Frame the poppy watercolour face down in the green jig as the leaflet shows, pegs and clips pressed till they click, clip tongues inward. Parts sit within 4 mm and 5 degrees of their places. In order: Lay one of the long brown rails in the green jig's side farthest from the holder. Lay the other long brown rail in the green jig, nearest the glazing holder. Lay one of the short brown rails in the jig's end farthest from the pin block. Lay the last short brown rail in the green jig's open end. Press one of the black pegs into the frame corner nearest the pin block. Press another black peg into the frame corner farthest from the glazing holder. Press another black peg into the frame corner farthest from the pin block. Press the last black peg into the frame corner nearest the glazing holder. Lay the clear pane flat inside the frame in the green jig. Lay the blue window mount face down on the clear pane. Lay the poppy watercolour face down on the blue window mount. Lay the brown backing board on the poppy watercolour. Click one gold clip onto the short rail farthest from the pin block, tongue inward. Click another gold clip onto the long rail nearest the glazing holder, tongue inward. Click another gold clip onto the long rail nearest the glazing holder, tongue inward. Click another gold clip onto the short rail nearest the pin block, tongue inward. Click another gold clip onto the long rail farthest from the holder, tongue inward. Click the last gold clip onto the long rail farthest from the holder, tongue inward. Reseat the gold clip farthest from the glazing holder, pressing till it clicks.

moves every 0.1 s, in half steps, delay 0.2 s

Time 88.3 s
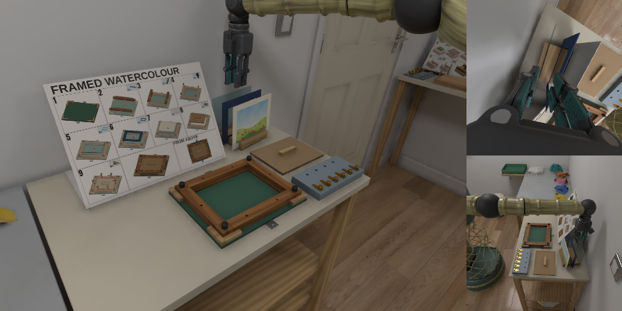C532 R508582494501600500574499433028e597513415

hold
hold
hold
hold
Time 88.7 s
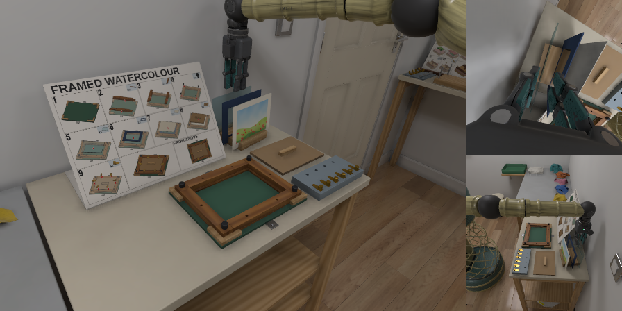C532 R508584495501600501575500433028e597514415

R502500500
hold
hold
hold
R498518498498502500500
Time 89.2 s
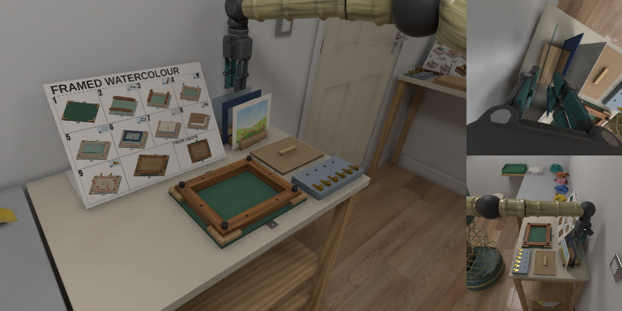C532 R508584495501600501575500434028e598514415

R498536498
R498538498
R500524498
R500508496
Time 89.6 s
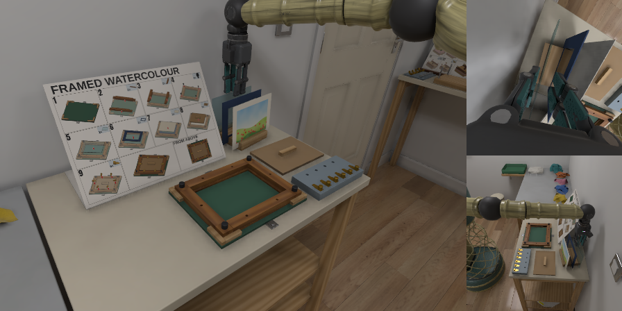C532 R508589495501600500574499433028e597516415

R498500498
hold
R500500500500500500472
hold
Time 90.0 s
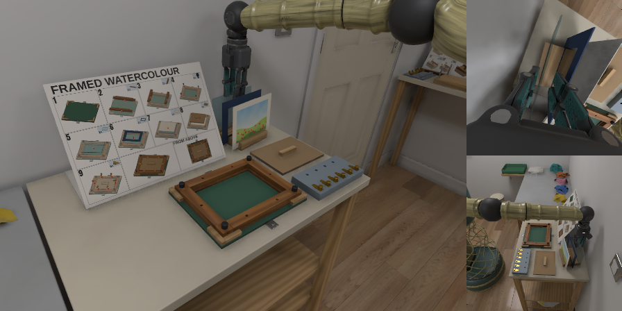C532 R507591494501600500574499433028e597517416

R500498498
hold
hold
hold
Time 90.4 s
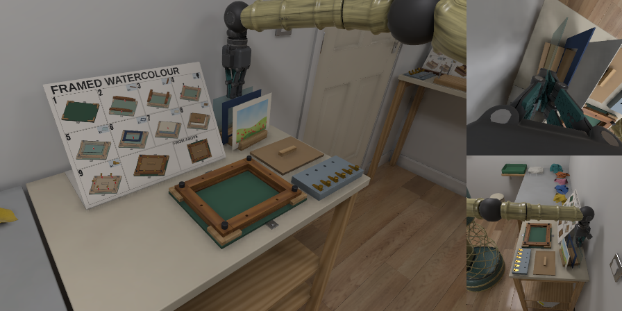C532 R507591494501600500574499433001e597518416

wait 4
R502498500
hold
hold
hold
R500460500
R500420500
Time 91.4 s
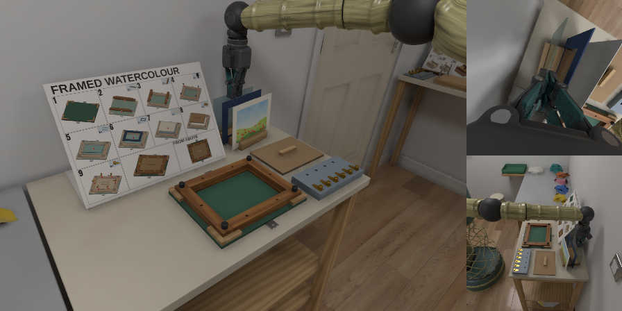C532 R508591495501600500574499433001e597517416

R502394498
R500394496
R498392498
R496394496
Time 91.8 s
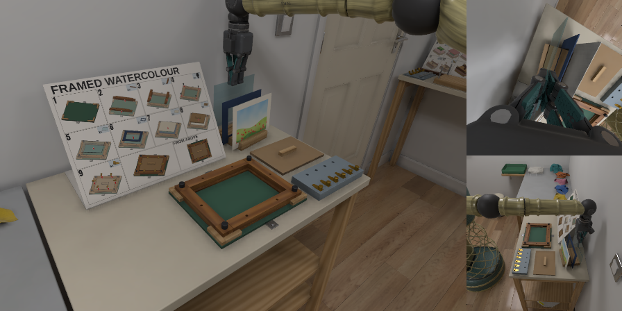C532 R508574495500600500574500433001e597509414

R500396484e494448482
R509404469
R519438446500504500500
R524478423
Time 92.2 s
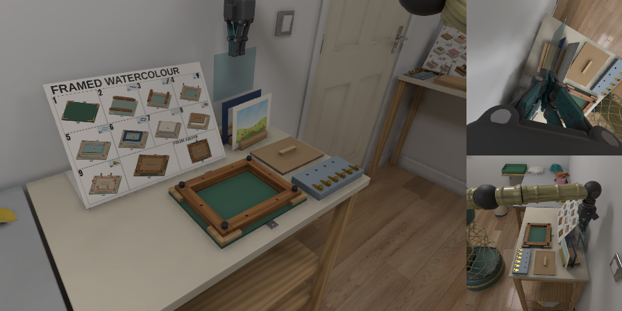C532 R508554493501600500574499433001e596501411

R523504407498504500500
R518512398498506500500
R511518390498506500500
R507524391498506500500
